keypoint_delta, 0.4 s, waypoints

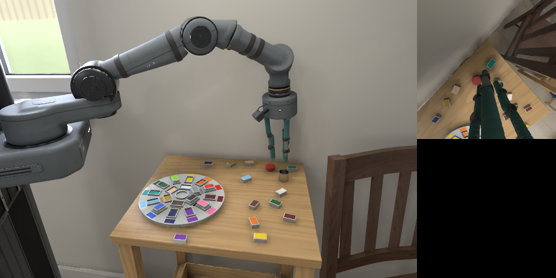R 214 433 835, 8 100 2, 97 -8 -22, 35. Base. Camera 500, -2 41 91, 100 4 0

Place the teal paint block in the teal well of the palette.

R534517505507502491510498514 B500500500
